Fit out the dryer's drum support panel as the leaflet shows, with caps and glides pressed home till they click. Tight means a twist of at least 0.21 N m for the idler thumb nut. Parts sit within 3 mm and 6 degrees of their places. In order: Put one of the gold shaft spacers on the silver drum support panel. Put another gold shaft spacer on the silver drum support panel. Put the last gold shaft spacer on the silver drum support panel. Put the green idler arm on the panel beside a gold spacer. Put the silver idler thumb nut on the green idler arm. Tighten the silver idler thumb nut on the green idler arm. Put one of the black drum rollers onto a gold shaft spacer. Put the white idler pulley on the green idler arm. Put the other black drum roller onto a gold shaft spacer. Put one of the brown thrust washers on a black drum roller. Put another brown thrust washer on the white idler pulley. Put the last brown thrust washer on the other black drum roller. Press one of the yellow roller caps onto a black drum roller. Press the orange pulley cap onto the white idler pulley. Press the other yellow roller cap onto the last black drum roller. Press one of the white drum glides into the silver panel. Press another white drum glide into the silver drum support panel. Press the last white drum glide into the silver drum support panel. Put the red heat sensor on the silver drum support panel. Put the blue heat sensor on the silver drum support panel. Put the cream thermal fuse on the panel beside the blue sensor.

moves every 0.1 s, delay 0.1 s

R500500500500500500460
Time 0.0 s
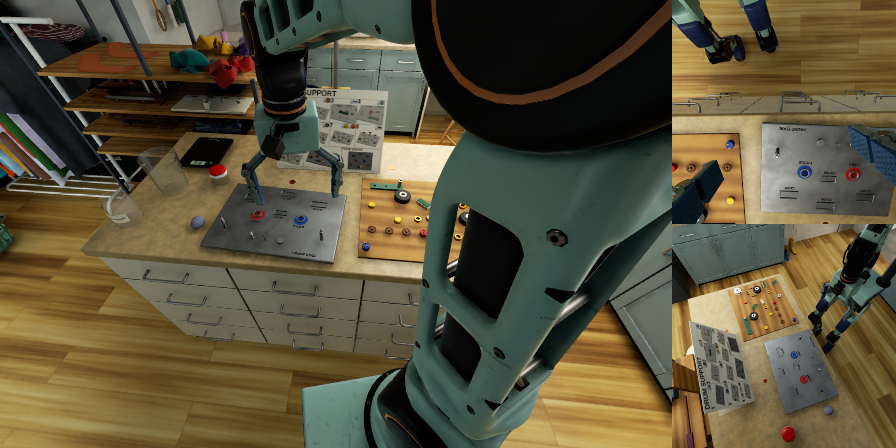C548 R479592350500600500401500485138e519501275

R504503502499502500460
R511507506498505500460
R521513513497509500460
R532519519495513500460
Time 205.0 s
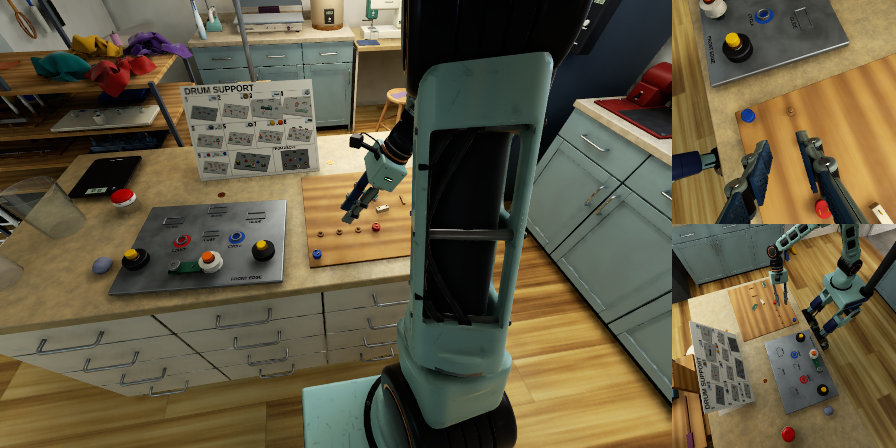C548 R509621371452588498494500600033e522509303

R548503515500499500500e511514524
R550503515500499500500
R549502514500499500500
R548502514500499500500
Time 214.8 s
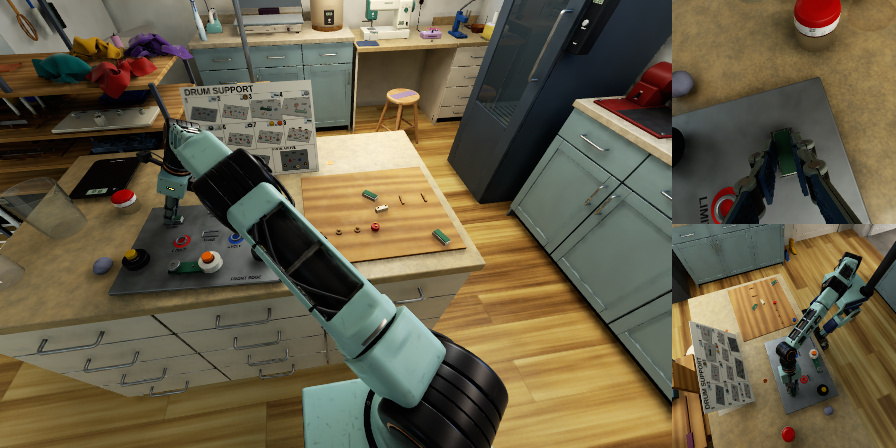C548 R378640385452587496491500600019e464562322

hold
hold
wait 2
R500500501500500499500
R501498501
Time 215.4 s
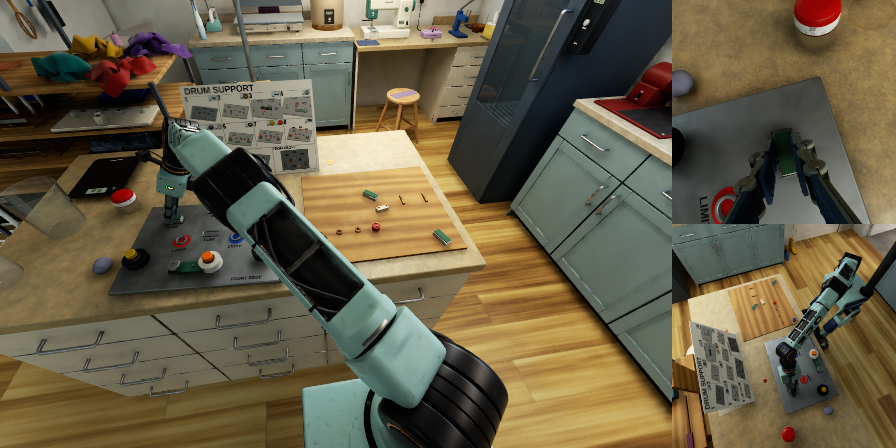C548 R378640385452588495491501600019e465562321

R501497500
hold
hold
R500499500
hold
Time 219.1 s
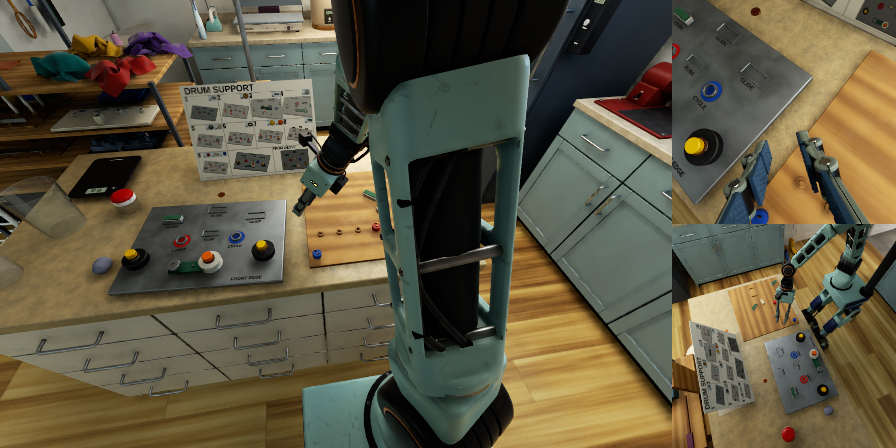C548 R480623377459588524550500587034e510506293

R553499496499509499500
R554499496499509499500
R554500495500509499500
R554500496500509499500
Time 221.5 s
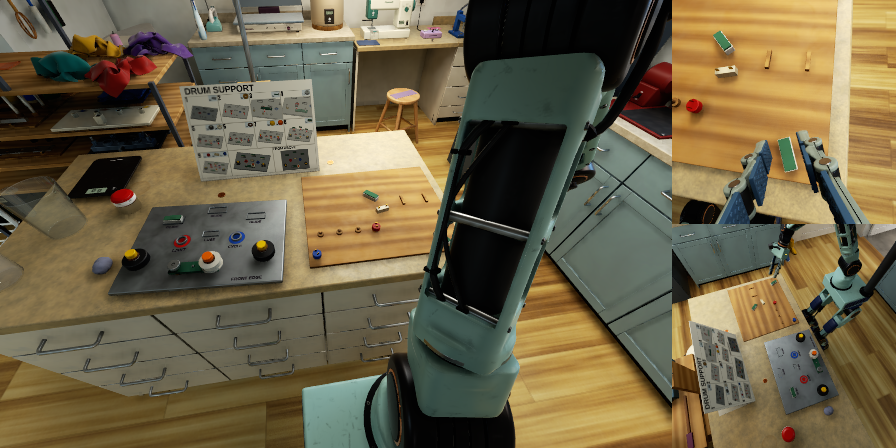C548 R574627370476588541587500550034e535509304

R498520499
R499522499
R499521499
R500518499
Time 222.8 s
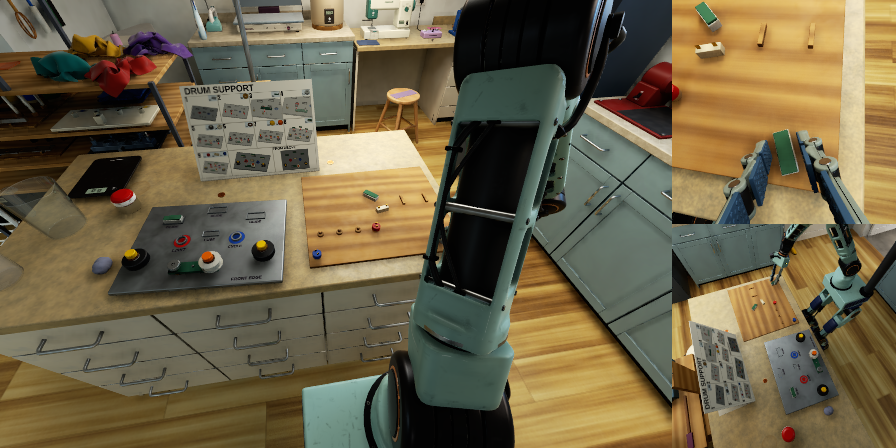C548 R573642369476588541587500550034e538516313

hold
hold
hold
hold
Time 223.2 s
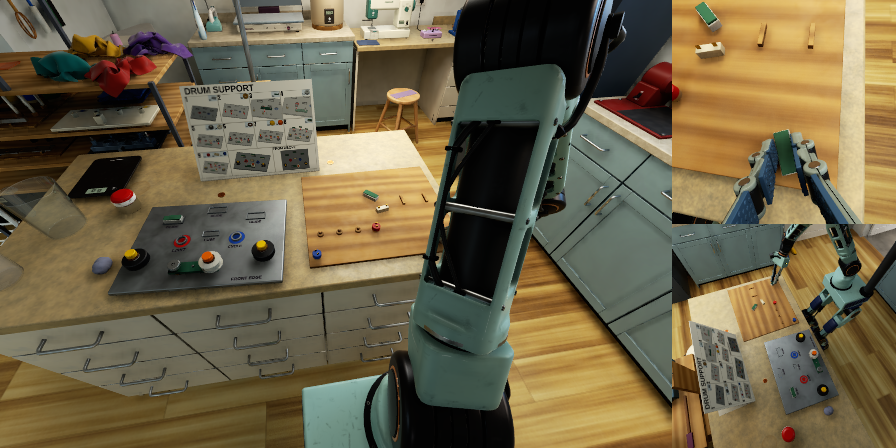C548 R573642369476588541587500550019e538516313

hold
R500491500
R497481501500499500500
R482476503500496500500
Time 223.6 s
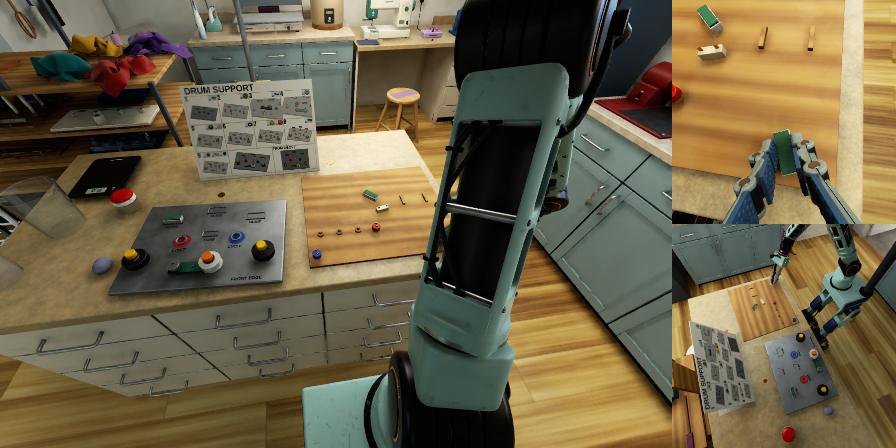C548 R573639369476588541587500550019e537515312

R466477506500492500500
R455483508500490500500
R449488508499489500500
R448492508500490500500
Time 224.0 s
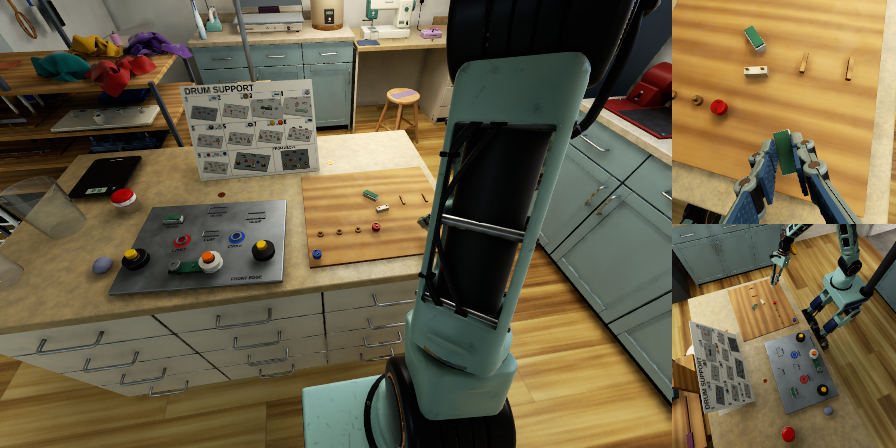C548 R557630372472588538580500560019e531509303

R447493509500490501500
R447493509500489501500
R447493509500489501500
R447494509500490500500
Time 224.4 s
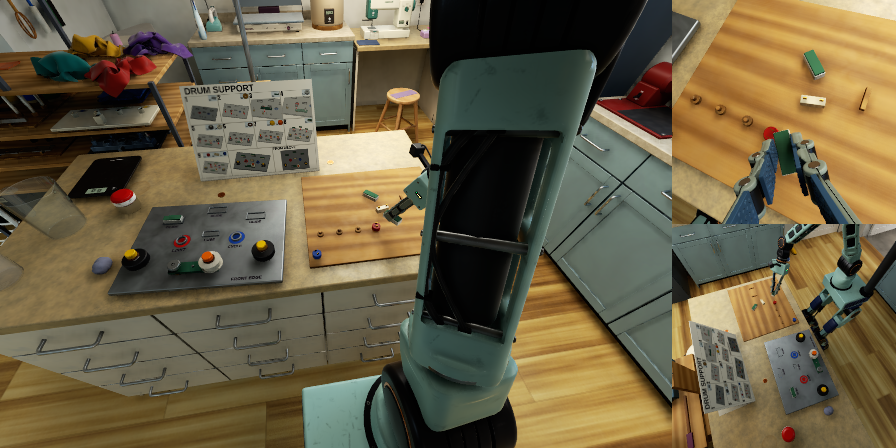C548 R534627376466588532569500573019e525507298

R448494509500490500500
R447495509500489501500
R447495509501489501500
R448497509501490501500
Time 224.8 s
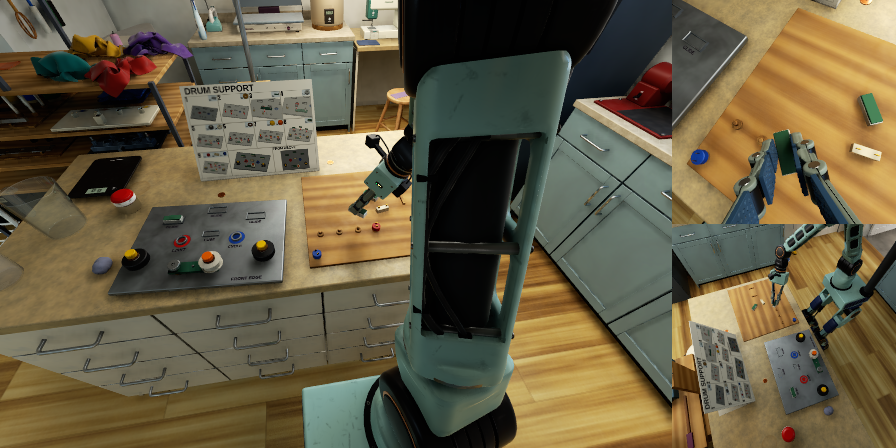C548 R510625379461588526556500583019e519506297

R447497509500490501500
R447499508500490500500e480507508
R447500508500490500500
R447501509501490501500
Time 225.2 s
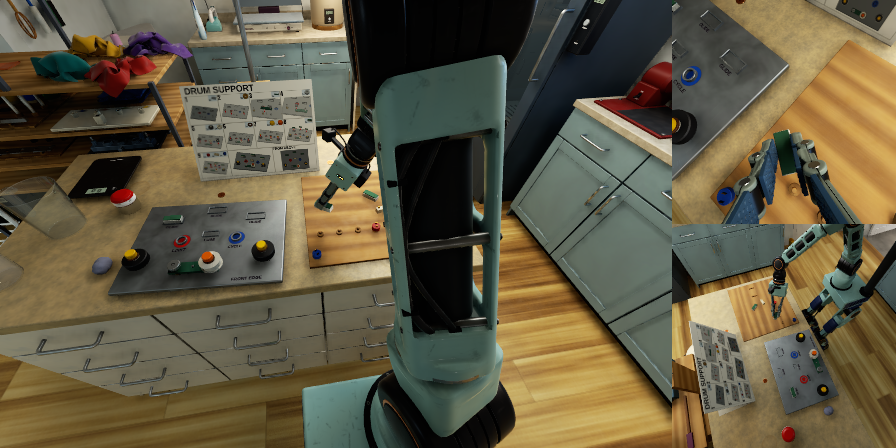C548 R484624384458589519541501591019e509510300

R448502509501489501500
R448502509500489501500
R448503508500490501500
R448505509501490501500
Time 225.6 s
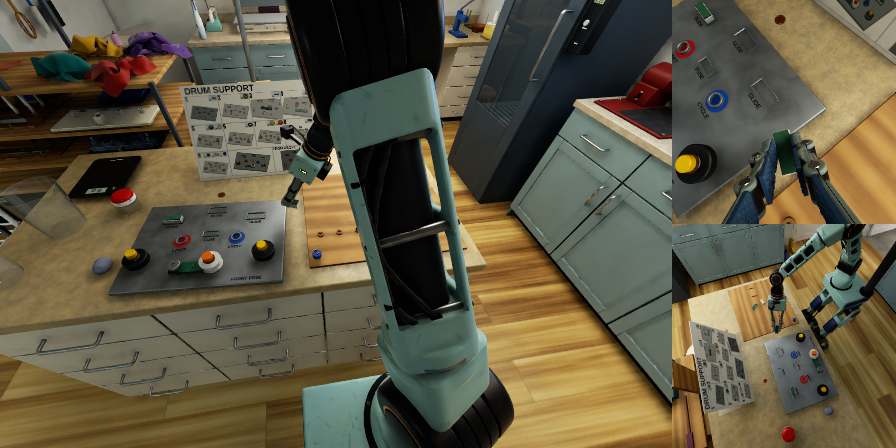C548 R464625387455588512527501596019e503514305

R447505509501490500500
R448506509501490500500
R447506508500490501500
R449506509501490501500
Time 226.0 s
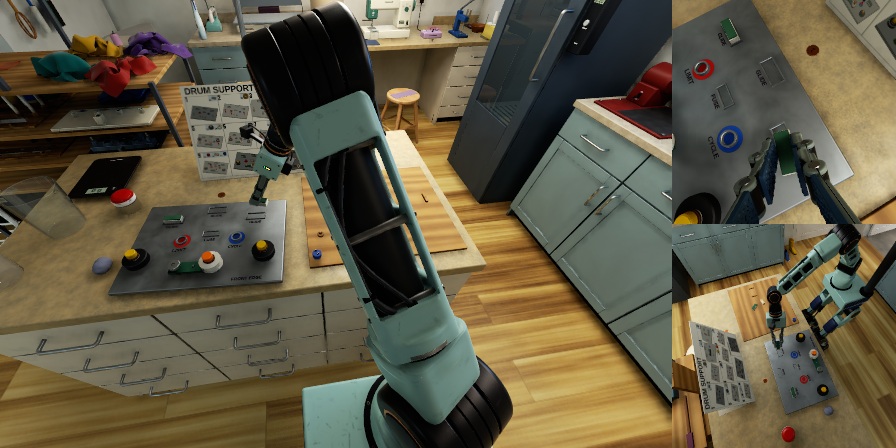C548 R440628391454589505512501599019e493523312

R449506509501490501500e476529515
R451506508500491501500
R456507507500492501500
R464509506501494501500
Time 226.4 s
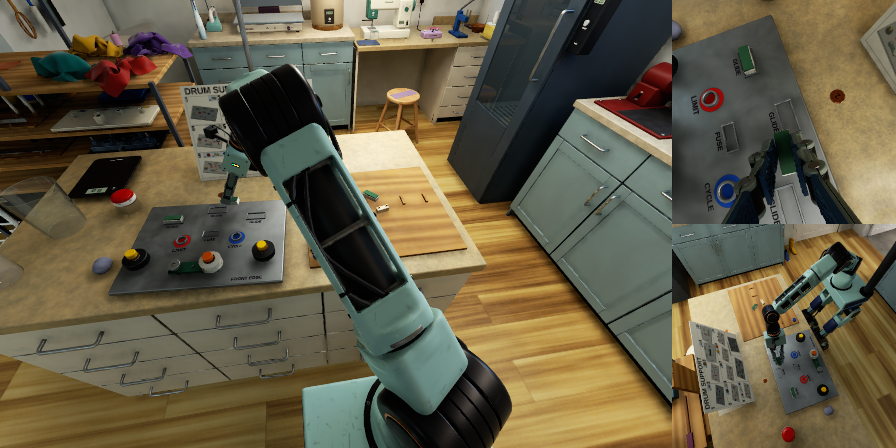C548 R418630394454589497497501600019e483536319

R473510505501496501500
R484510503
R492509502
R497505501
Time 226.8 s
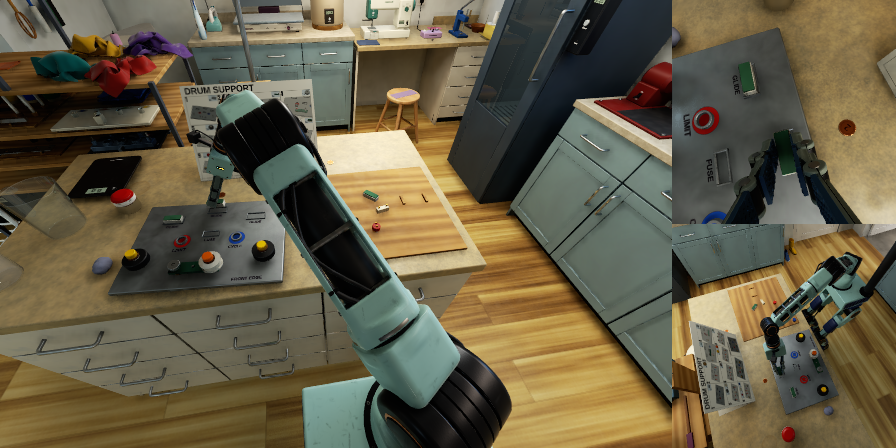C548 R408635396453588495491501600019e478547324

R500502500
hold
hold
hold
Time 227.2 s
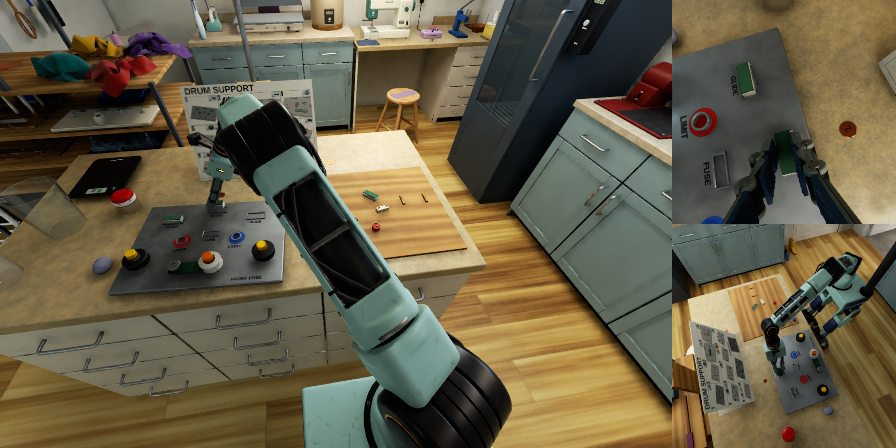C548 R407636396453588496492500600019e477548324

R500503501
R501505501
R501506500
R500505500
R500505500
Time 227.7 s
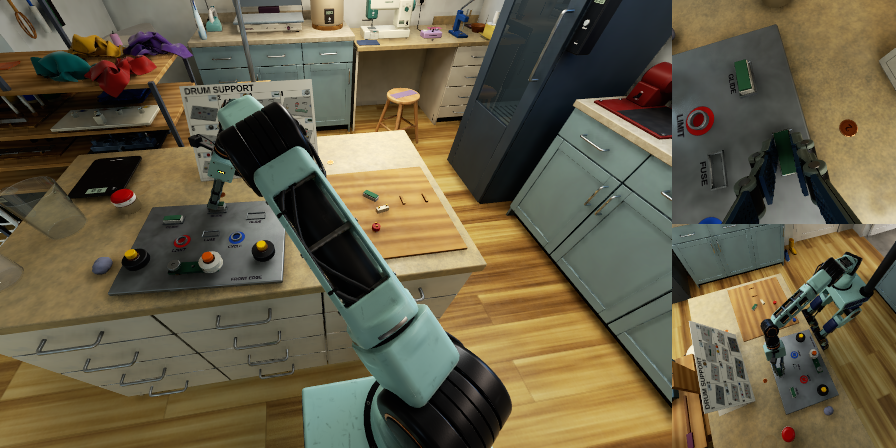C548 R408638396453588496492500600019e477549325

R500505500
R500506500
R500506500500499500500
R500505500
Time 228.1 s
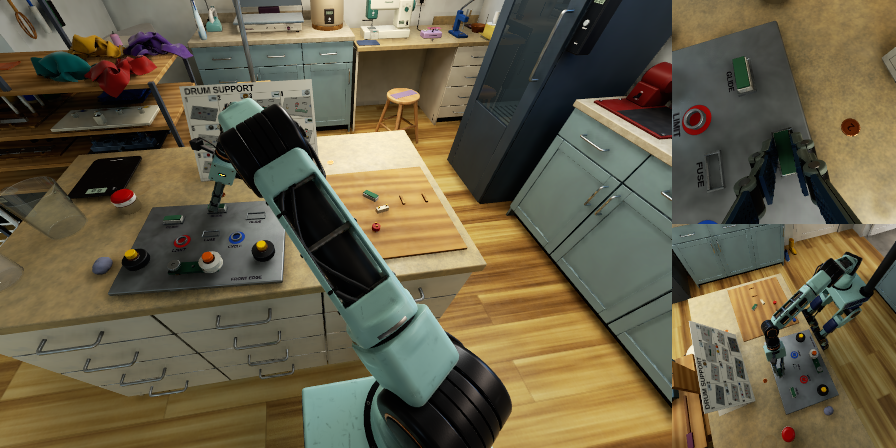C548 R407640396453588496492500600019e477549325

R501507500
R501509500
R501511500
R501512500
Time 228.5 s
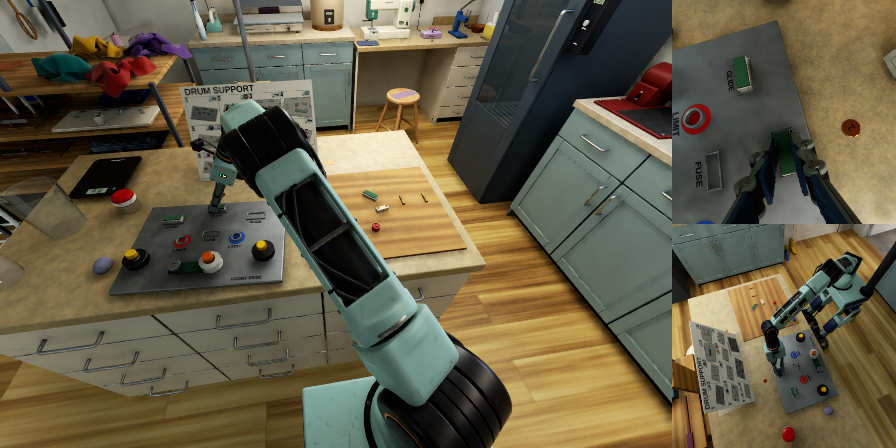C548 R407640397452588495491500600019e477550326

R501514500500500499500
R501516500
R500517500
R499502501500500500500
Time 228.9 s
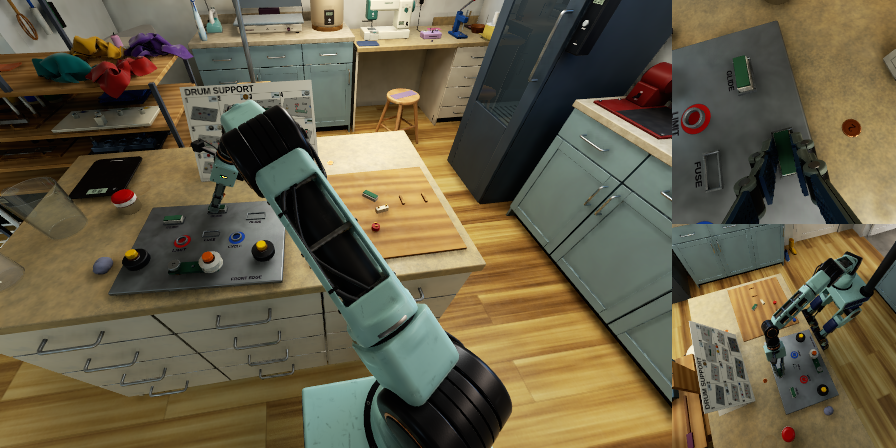C548 R407640397452587496491500600019e477550326

R500502501500500499500
hold
hold
hold
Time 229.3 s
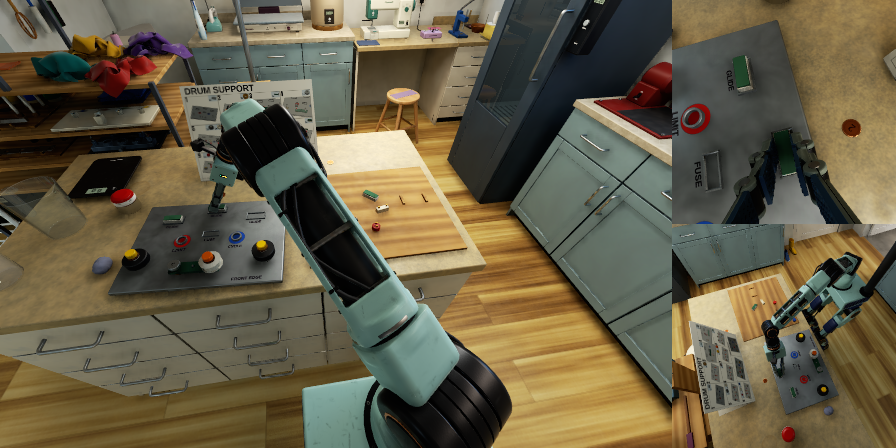C548 R407640396452588496491500600019e477549325

hold
R501500501500500499500
R501498501
R501497501
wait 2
R500500500500500500500
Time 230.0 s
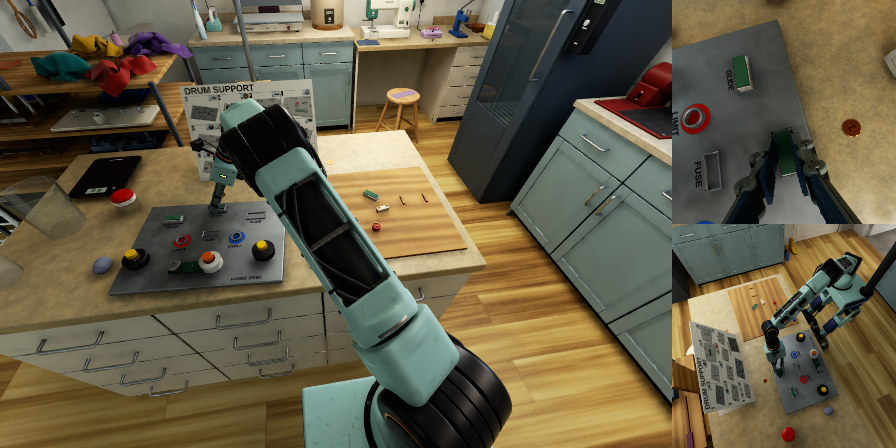C548 R407640396452588496491500600019e477549325

hold
hold
hold
R501500500500500500510
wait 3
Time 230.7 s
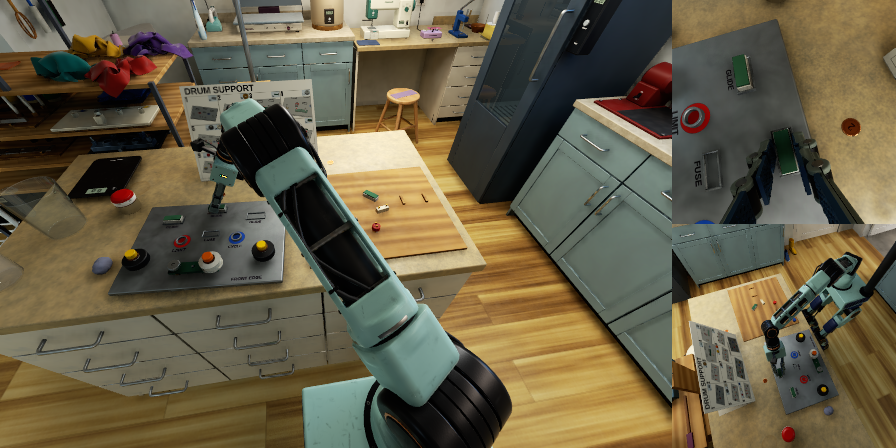C548 R408640396452588496491500600029e477549325

R499492500
R500473500
R508462501500502500505
R524467504500506500500
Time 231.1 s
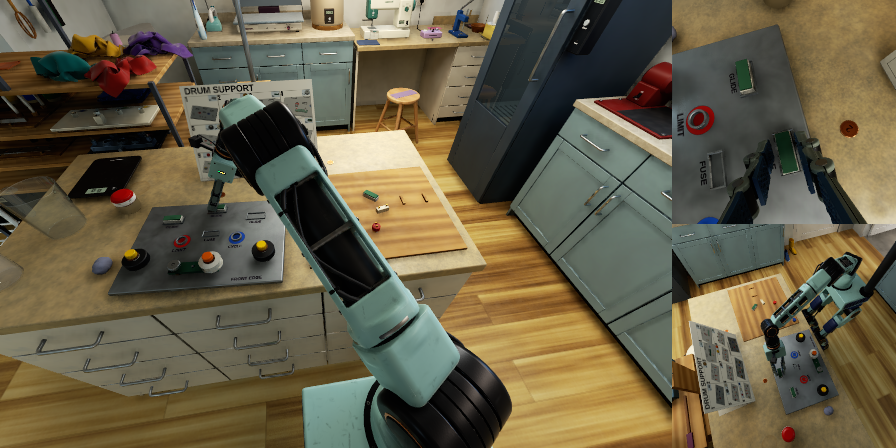C548 R408635396452588496491500600029e478547324

R539479506500508500500
R548489507500509500500
R552495507500509500500
R552498507499509499500
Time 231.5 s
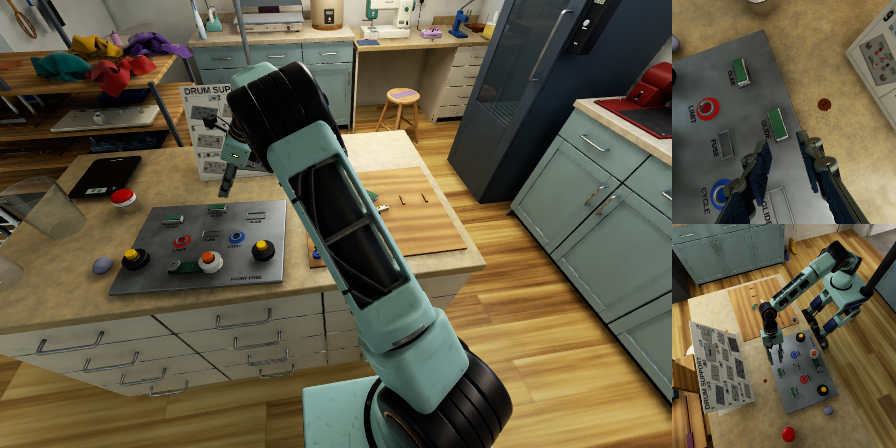C548 R423624399452588502502499600034e486534320

R553499508499509499500
R553499508500509499500
R554498508500509499500e516488496
R552498507499509500500
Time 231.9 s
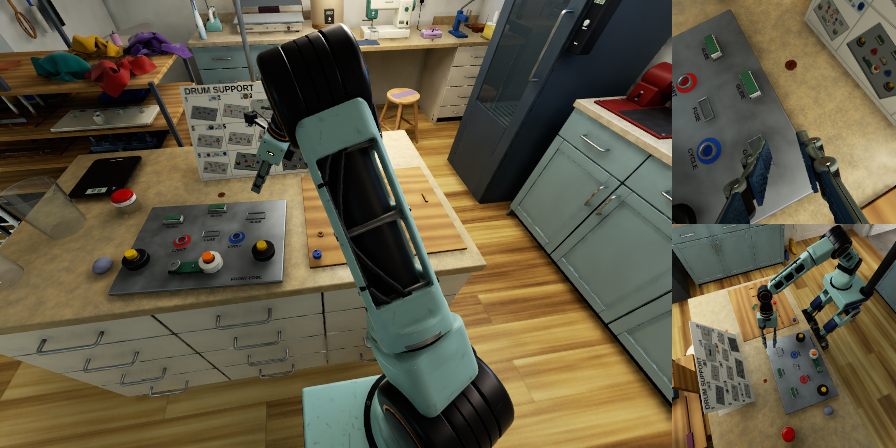C548 R446624402453588508516499599034e495526318

R552499508499510500500
R554499508500510499500
R552498507500509499500
R552499507499509500500
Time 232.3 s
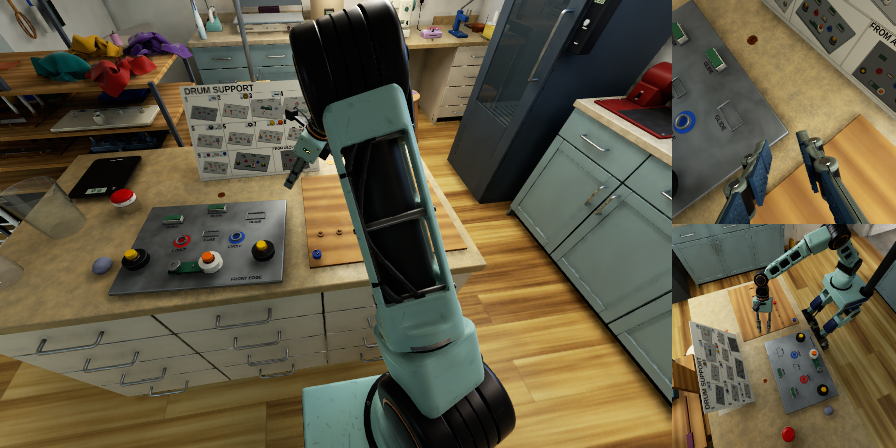C548 R470623405454588515531500595034e503522317

R553499508499509500500
R553499508500509499500
R553498508500509499500
R552499508500509500500
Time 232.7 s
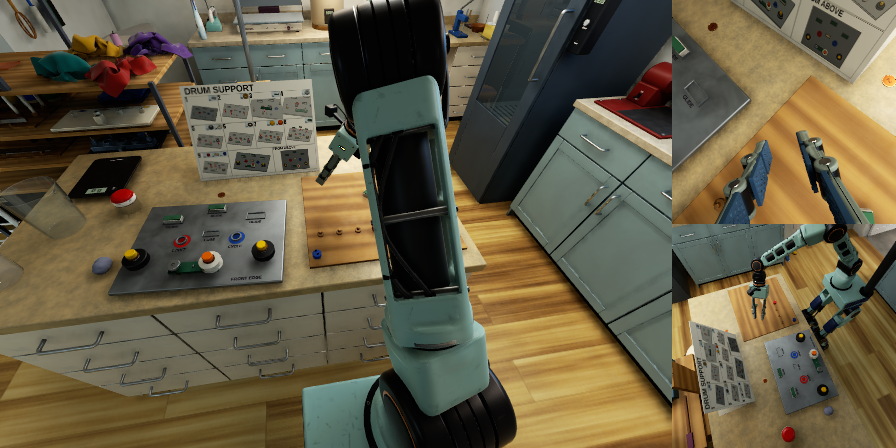C548 R493622409457588521544500590034e511520317

R552499508500510500500e513502506
R548500506500509499500
R543502506500508499500
R535505505500506500500
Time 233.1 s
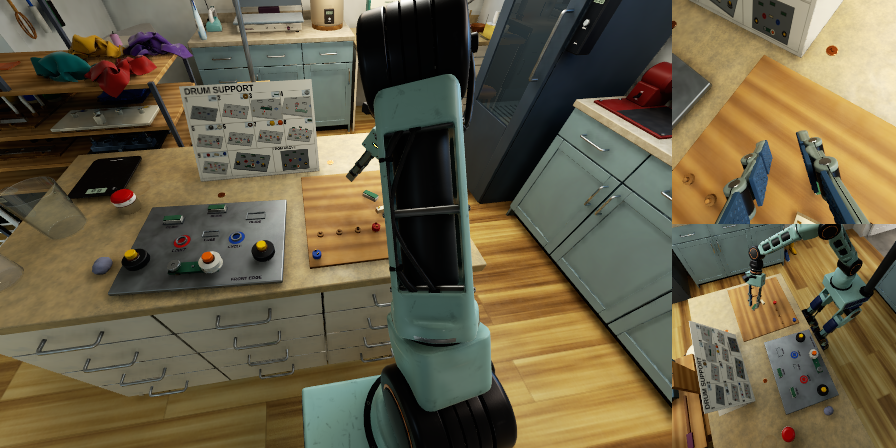C548 R515622412461588526556500583034e517521320

R524507504500503500500
R514509502
R506508501500501499500
hold
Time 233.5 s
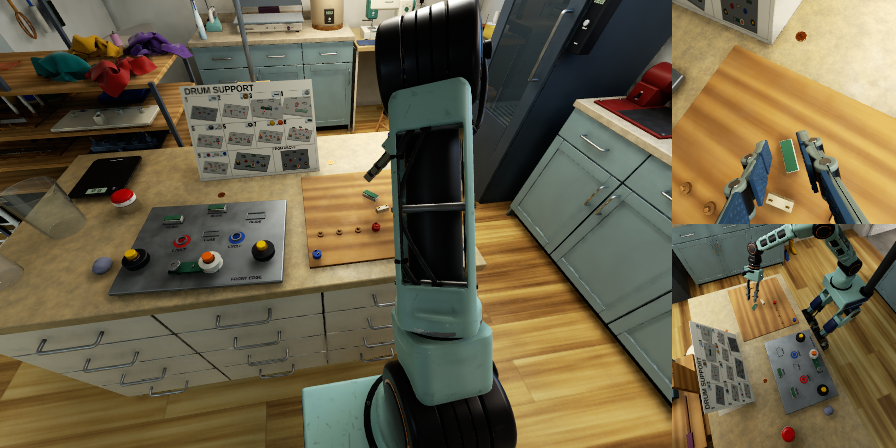C548 R527625414462588528560500580034e522523323

R499501500
R500500500500500500500
R500500500
R500502500
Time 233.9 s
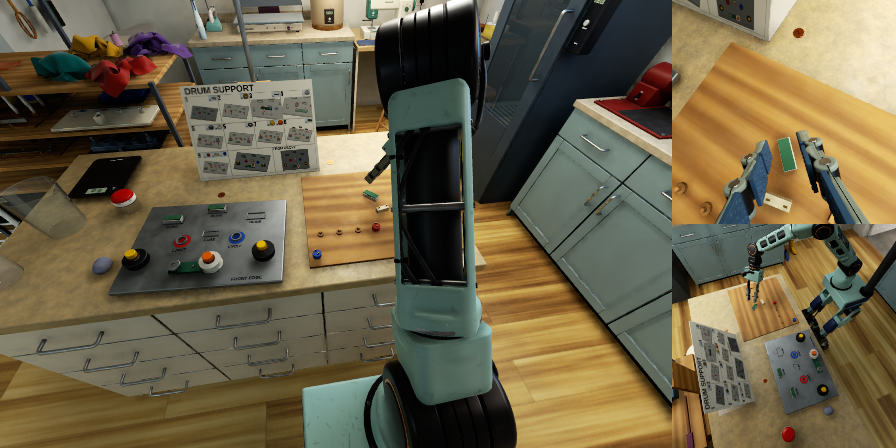C548 R527626414463588529561500579034e522523323

R499506499
R499511498
R499517498
R498521498500499501500
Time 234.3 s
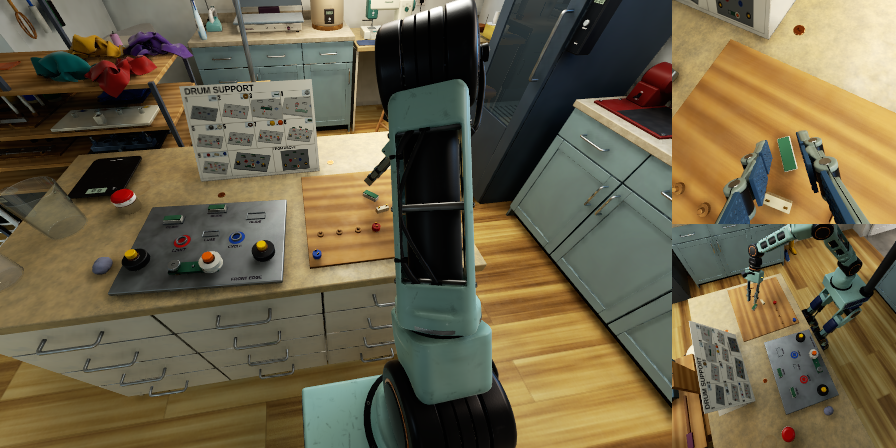C548 R527628414463588529561500579034e522524324

R499523499
R500521499
R499517499
R500512500
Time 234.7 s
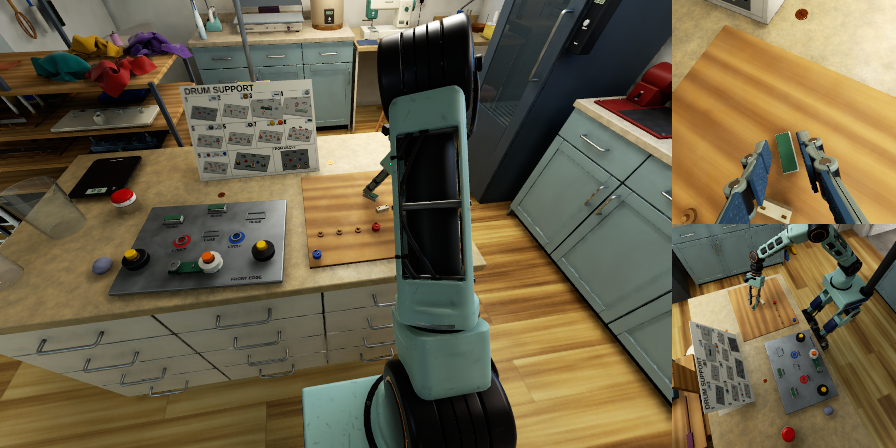C548 R527639413461588528560501580034e523528328

R500508500
R500505500
hold
hold
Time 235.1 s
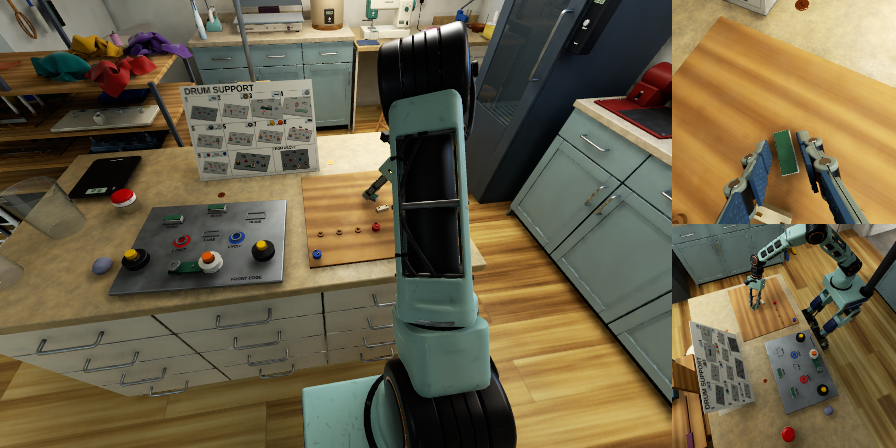C548 R527642413461588528560501580034e523529329

R500500500500500500476
hold
hold
hold
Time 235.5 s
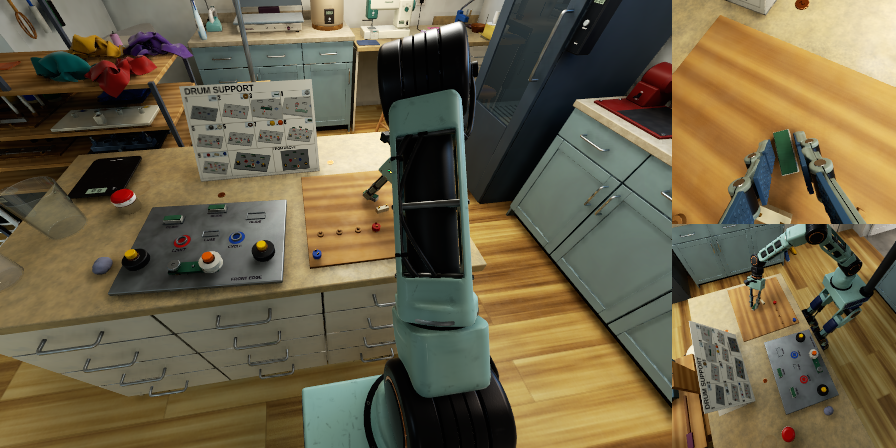C548 R527642413462588528560501580022e523529329

hold
hold
hold
hold
R500492500
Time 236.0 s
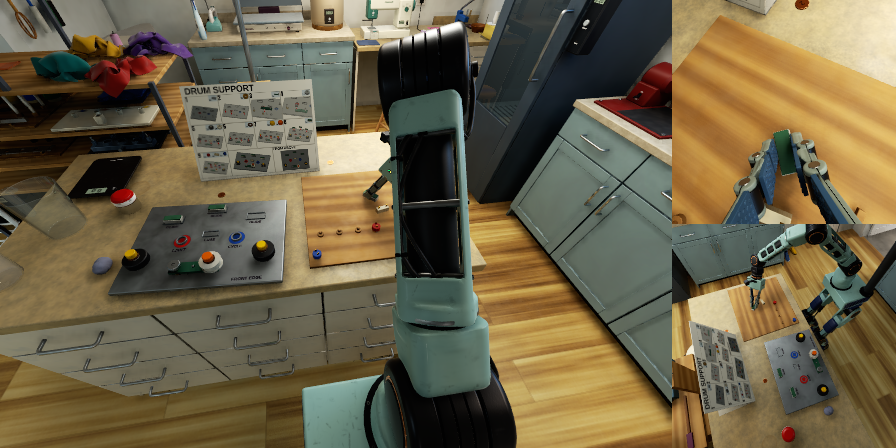C548 R527642413462588528560501580019e523529329

R498484499
R485479495500495500500
R469480492499491500500
R458487490499489500500
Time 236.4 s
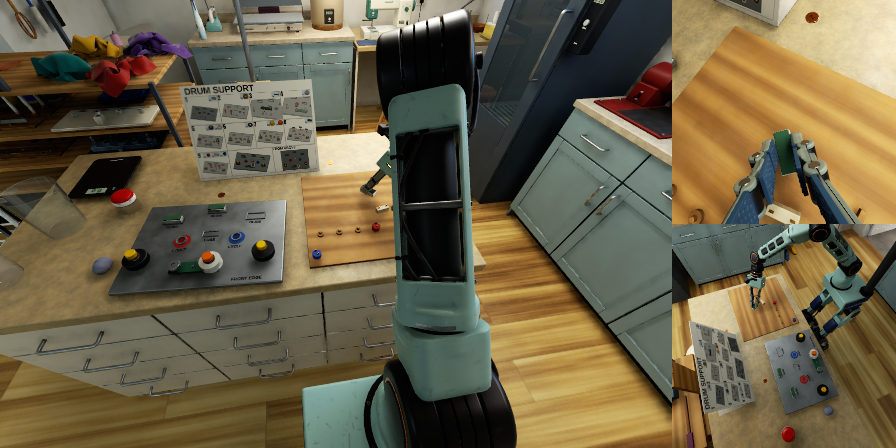C548 R520634411460588526555501584019e520525325

R452494488500488500500e482495491
R450498487500488500500e481496492
R450499488500488500500e483498494
R450499488500488501500
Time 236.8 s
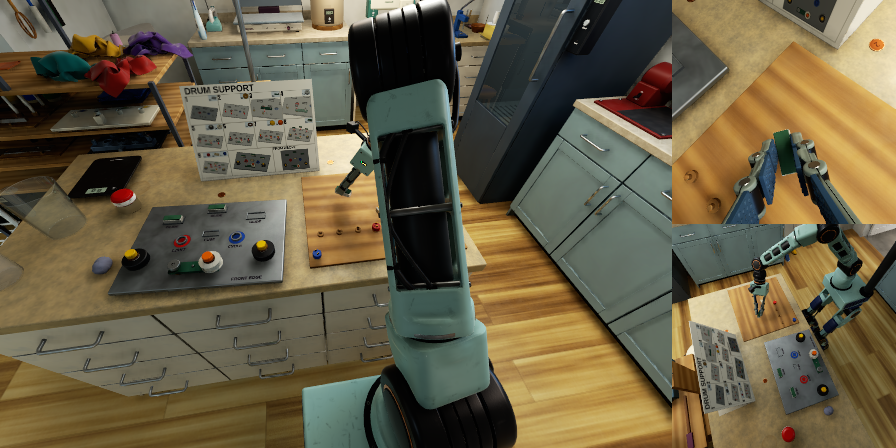C548 R501632406457588519541500591019e515523322

R450499487500488501500
R450499487500489500500
R450499488500489500500
R451499488500488500500
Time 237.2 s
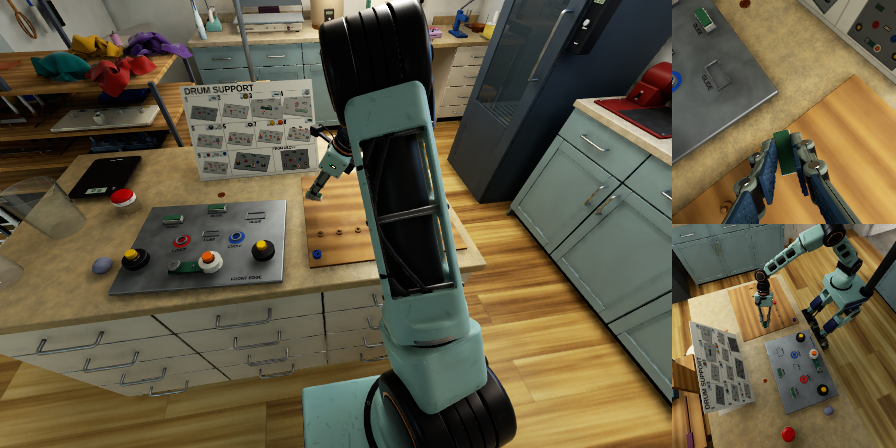C548 R479632401454588511524500597019e508523319

R451500488499488501500
R450499488500488501500
R451500487500489501500
R455500488500490500500
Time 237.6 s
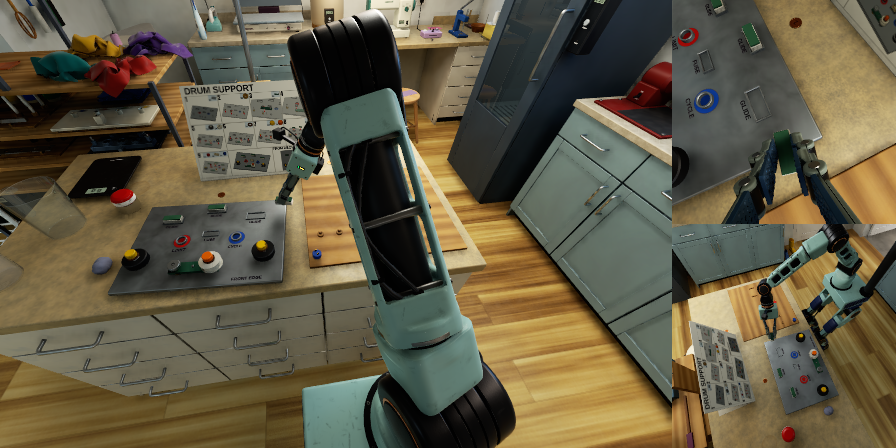C548 R457632395452588502506501600019e501525319

R460502490500490500500
R467505492500492501500
R475507494500495501500
R486508497
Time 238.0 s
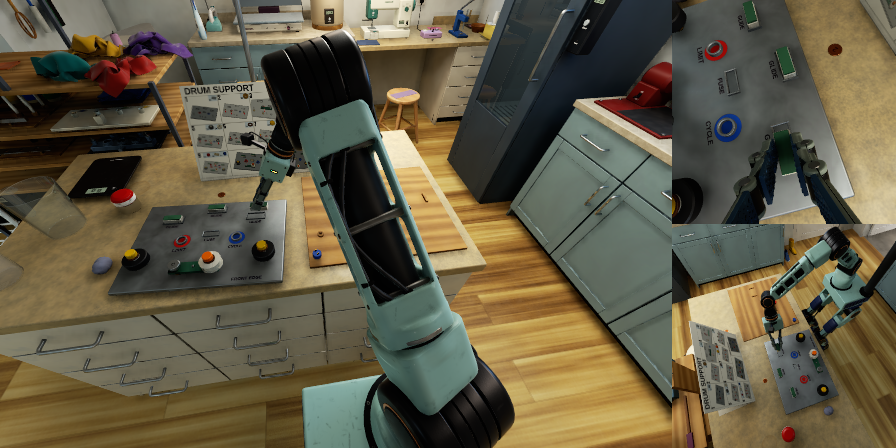C548 R441633391452588495493501600019e494529320

R494508498501499500500
R498505499
hold
hold
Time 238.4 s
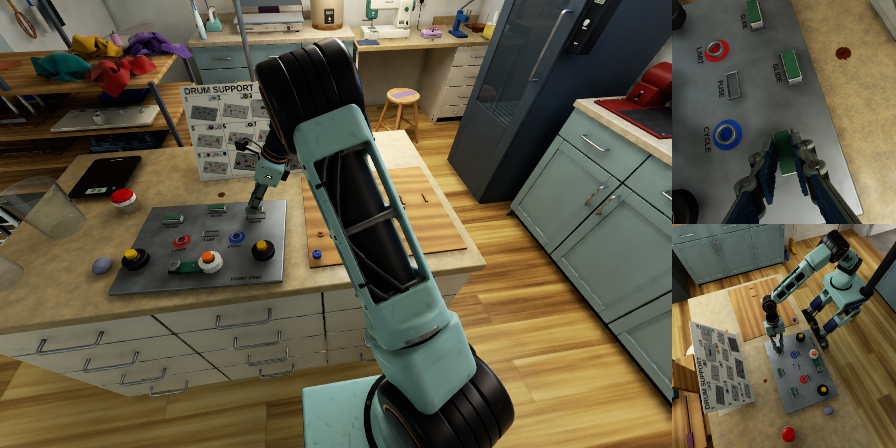C548 R438636390453588495491500600019e492530320

R500501500
R500503500e496502500
R500505500
R500505501
R501505501
